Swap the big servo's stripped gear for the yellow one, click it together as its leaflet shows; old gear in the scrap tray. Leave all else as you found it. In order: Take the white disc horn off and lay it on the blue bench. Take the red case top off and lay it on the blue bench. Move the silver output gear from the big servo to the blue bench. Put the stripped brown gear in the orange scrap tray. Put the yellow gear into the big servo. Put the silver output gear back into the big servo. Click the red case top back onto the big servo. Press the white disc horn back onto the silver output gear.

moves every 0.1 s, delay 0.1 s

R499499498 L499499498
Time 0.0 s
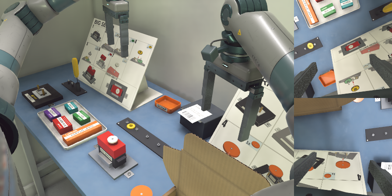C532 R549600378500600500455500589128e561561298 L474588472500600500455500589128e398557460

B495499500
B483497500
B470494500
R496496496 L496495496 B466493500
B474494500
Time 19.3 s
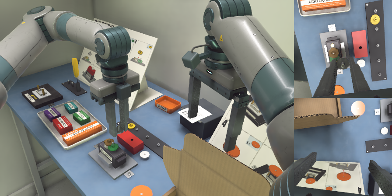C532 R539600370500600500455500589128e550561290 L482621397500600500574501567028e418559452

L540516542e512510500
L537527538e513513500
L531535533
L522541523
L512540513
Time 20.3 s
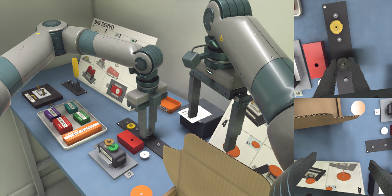C532 R539600370500600500455500589128e550561290 L502642417500600500574500567028e424569452

hold
hold
L499501498
L499503498500499500500
L499506498
L500507498
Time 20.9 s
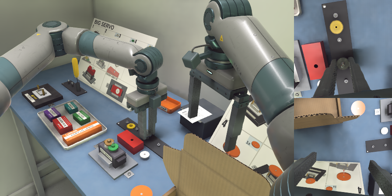C532 R539600370500600500455500589128e550561290 L501643417500600500574500567028e424570452

L500506499
hold
hold
L499500499500500500515
L499500499500500500512
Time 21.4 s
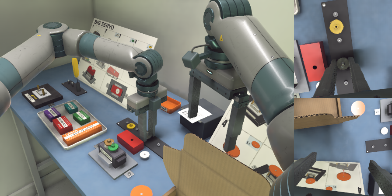C532 R539600370500600500455500589128e550561290 L502644417500600500574500568029e424571452

hold
hold
L500497498
L500493499
L500487499
L499476498
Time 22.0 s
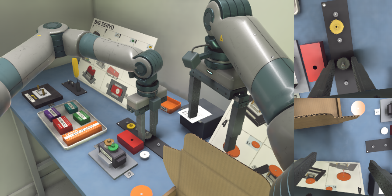C532 R539600370500600500455500589128e550561290 L501644417500600500574500568040e424571452

L497466496e498484499
L488459489e494480499
L477457481
L466462472
L458470466
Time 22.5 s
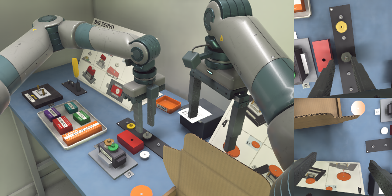C532 R539600370500600500455500589128e550561290 L498631415500600500574500568040e422565452

L453480463
L452487462e482493501
L456495465e485495501
L462501469e489498501
L473506478e493501501
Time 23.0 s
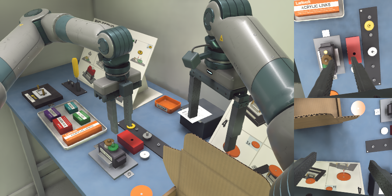C532 R539600370500600500455500589128e550561290 L480623400501600501574499568040e414560453

L483508486
L492506492
hold
hold
hold
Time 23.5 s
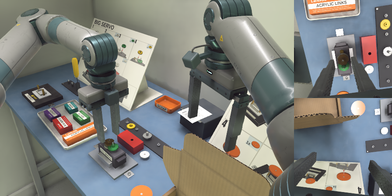C532 R539600370500600500455500589128e550561290 L473625395500600500574500568040e412561453

hold
L500503499
L500507499
L500511499
L499513499
L499512499
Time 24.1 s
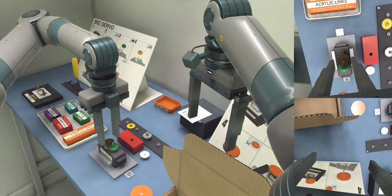C532 R539600370500600500455500589128e550561290 L473629395500600500574500568040e412562453

L499509499
L500505499
hold
hold
L500499499500500500494
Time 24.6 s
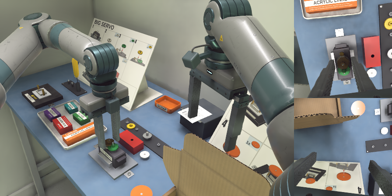C532 R539600370500600500455500589128e550561290 L473631395500600500574500568040e412564453

hold
L499499499500500500466
hold
L499498499
L500492499
L500485499
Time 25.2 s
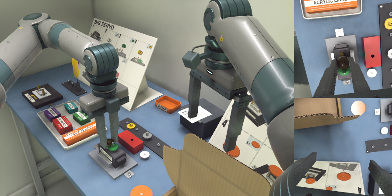C532 R539600370500600500455500589128e550561290 L473632395500600500574500568028e412564453

L501476500
L503470503501500500500
L512470515502500500500
L522474528503500501500
L532481542504500501500e508494498
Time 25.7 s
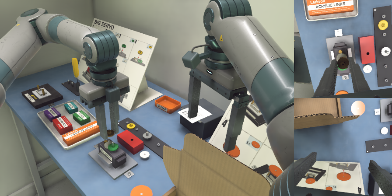C532 R539600370500600500455500589128e550561290 L475621398500600501574500568028e412560453

L538487551504499501500e511496498
L541492556505499501500e514498498
L543496557505499501500e518500498
L543500557506499500500e522501497
L543503557506499500500
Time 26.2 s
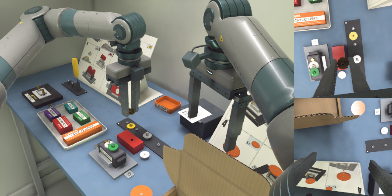C532 R539600370500600500455500589128e550561290 L492617419497600505573499568028e418559452

L543505558506499500500
L543507558506500500500
L542511557505500500500
L542514557506499500500e535505492
L540520556506499501500e537505490
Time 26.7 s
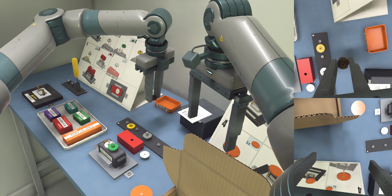C532 R539600370500600500455500589128e550561290 L510620444496599511573496569028e430561450

L538524553506499501500
L532531545506500500500
L524534535505500500500
L514531522
L505524511
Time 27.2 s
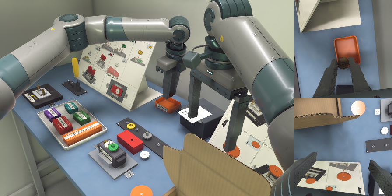C532 R539600370500600500455500589128e550561290 L524632463494598517572493569028e443565446

L501514502
L500506499501500499500
hold
hold
L499499499
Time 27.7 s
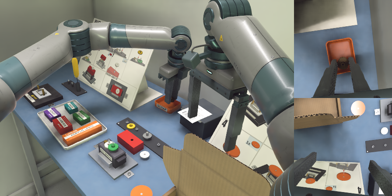C532 R539600370500600500455500589128e550561290 L525637465494598518572491569028e443567447

hold
L498500499
L498503498
L498508498
L498514499
L499516499
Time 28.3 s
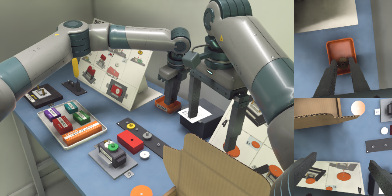C532 R539600370500600500455500589128e550561290 L524639465494598518572491569028e442568447

L499515500
L499510499
L499505499
L499501499500500500514
L500499499500500500506
